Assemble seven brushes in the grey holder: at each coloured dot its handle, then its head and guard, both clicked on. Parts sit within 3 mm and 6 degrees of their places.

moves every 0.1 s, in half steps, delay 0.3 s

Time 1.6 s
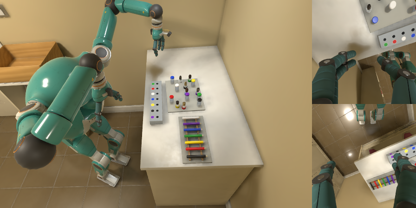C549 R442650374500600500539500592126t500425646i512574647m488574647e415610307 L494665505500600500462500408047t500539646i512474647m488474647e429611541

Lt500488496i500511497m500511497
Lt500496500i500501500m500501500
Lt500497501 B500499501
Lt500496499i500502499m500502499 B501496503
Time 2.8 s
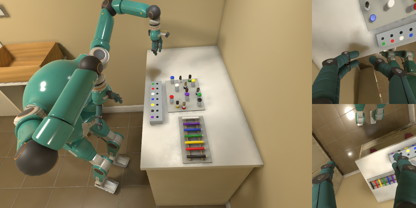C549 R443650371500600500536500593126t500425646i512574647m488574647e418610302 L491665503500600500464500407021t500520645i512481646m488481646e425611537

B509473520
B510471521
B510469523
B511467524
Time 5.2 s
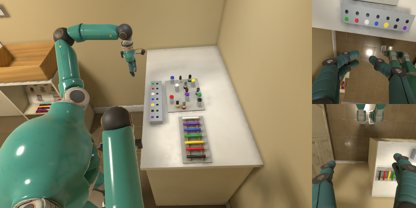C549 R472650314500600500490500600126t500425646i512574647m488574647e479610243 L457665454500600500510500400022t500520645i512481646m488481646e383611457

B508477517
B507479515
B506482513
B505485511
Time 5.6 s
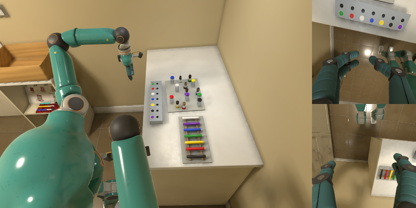C549 R478650308500600500485500599126t500425646i512574647m488574647e489610238 L454665447500600500516500401022t500520645i512481646m488481646e380611445

B504487510
B503490508
B502493505
B501496503
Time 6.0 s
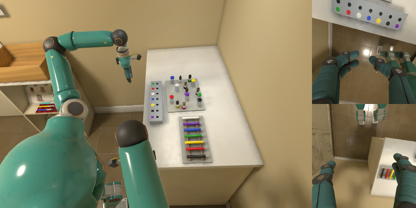C549 R482650305500600500481500598126t500425646i512574647m488574647e496610234 L453665442500600500519500402022t500520645i512481646m488481646e379611437

hold
hold
hold
hold
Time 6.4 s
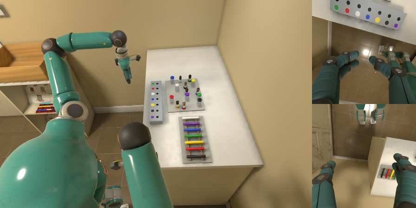C549 R483650303500600500479500598126t500425646i512574647m488574647e499610233 L452665440500600500521500402022t500520645i512481646m488481646e378611434

hold
R500502500 L500502500
hold
R500502500e498490496 L500502500e500488503
R500502500e495482493 Le500478506
Re494476492 Le501472508
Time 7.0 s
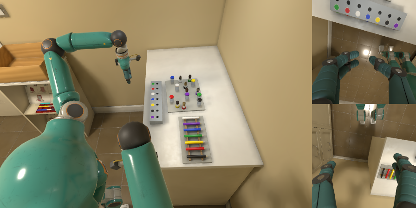C549 R483650304500600500479500598126t500425646i512574647m488574647e499610233 L452665441500600500521500402022t500520645i512481646m488481646e378611434

Re494476492 L501506498e504472511
Re489472491 Le502470513
Re488470492 Le502472513
Re485470493 Le502474513
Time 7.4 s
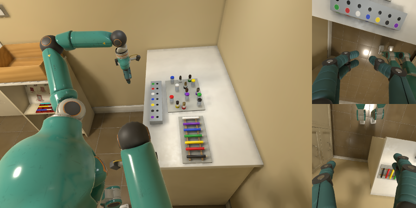C549 R483650304500600500479500598126t500425646i512574647m488574647e498607232 L452665441500600500521500402022t500520645i512481646m488481646e378607435

Re485474493 L498500499e502478513
R500500500e484476494 L500498500e499484510
R501498498e488482495 L500498500e502490507
R500498500e493490496 Le500494503
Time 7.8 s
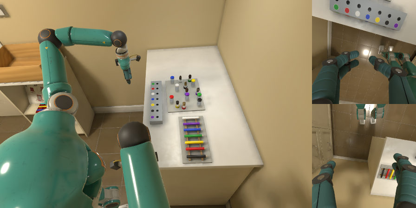C549 R483651304500600500479500598126t500425646i512574647m488574647e496600230 L452665441500600500521500402022t500520645i512481646m488481646e379601437

R500498500
hold
hold
hold
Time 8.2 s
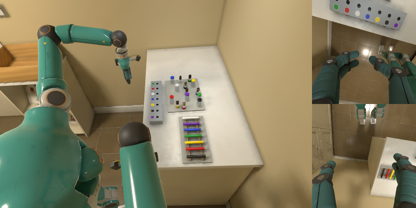C549 R483650304500600500479500598126t500425646i512574647m488574647e493596230 L452665441500600500521500402022t500520645i512481646m488481646e379598439

hold
L506508500493488496500
L514520499482472493500
L523530498473456488500
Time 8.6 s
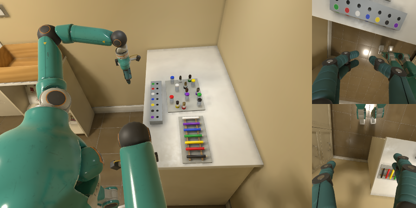C549 R483650304500600500479500598126t500425646i512574647m488574647e493596230 L452665441500600500521500402022t500520645i512481646m488481646e379598439

L528536498468446486500
L531536497466440484500
L532532496466440484500
L534530497466438484500
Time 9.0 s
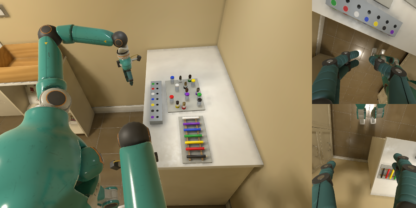C549 R483650304500600500479500598126t500425646i512574647m488574647e493596230 L455669440506599489539488409022t500520645i512481646m488481646e379598439

L533526499466438487500
L534522497466440487500
L535518496466440487500
L536514494466440487500
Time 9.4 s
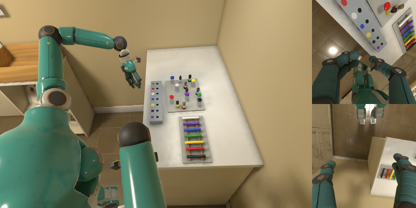C549 R483650304500600500479500598126t500425646i512574647m488574647e493596229 L463676439527592472571461441022t500520645i512481646m488481646e379599439

L541510492466438487500
L542506491466440487500
L542504491465440489500
L545502491465440489500
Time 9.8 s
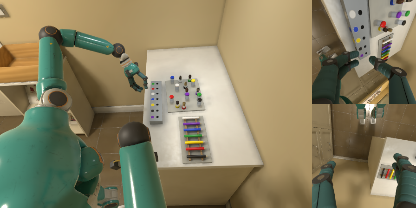C549 R483650304500600500479500598126t500425646i512574647m488574647e493596229 L471680439549580467583445489022t500520645i512481646m488481646e379600440

L547500490465442489500
L551498493467442490500
L552496494465440491500
L552496497465440491500
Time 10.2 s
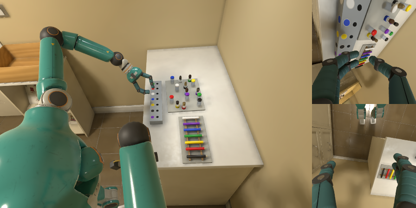C549 R483650304500600500480500598126t500425646i512574647m488574647e493596229 L481681437570567475571442540022t500520645i512481646m488481646e380601440

L554496501465440491500
L556496503467440493500
L554500504468440494500
L553500508468440494500
